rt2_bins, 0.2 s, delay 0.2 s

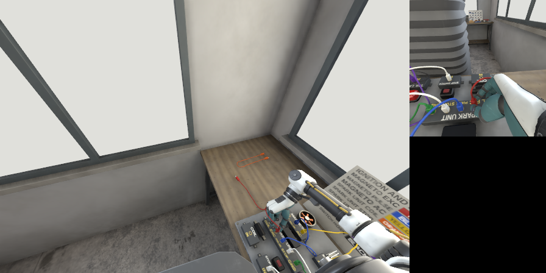R 204 -383 63, -57 20 -80, 32 95 1, 1, tips 16 35 124, 16 57 126, 7 45 64, -10 43 57, -21 42 52. Base. Camera 84 -41 738, 75 -19 -63, -25 -97 -1

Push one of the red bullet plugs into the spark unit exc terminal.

0 128 128 128 129 127 128 254 128 131 127 128 126 127 128 128 128 128 128 128 128 128 128 128 128 128
